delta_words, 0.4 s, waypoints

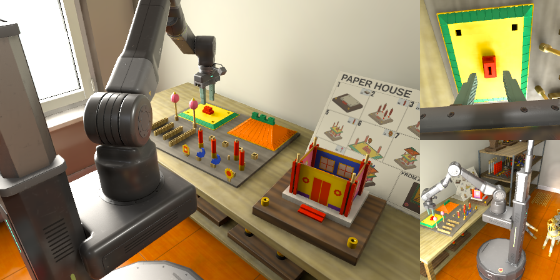R -23 566 1272, 0 100 0, -66 -1 -75, 42. Base. Camera 651, -1 52 86, 100 2 0

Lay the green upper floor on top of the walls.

R down 36 tipaway 0 B500500500
